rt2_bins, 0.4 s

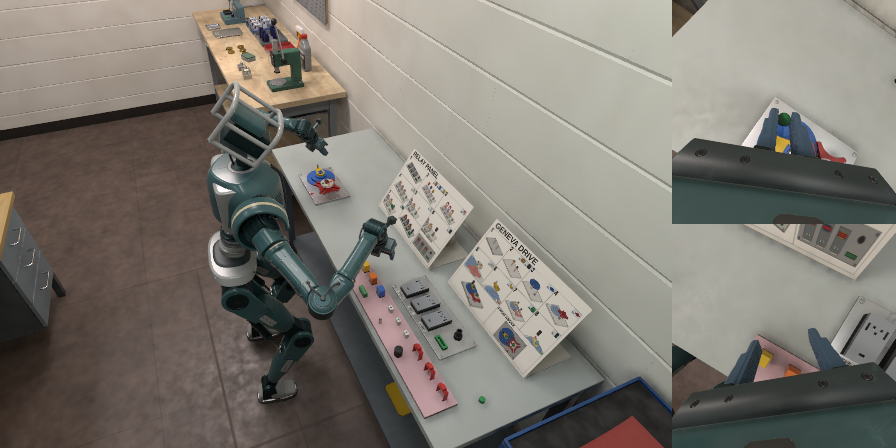R 467 -239 104, 29 31 -91, 74 -67 0, 66. L 413 438 133, 48 28 -83, 49 -87 -1, 17. Base. Camera 14 -1315 1270, 19 73 -66, 97 -26 -1

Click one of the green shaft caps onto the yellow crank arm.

0 128 128 128 128 128 128 103 128 128 128 128 128 128 254 138 83 142
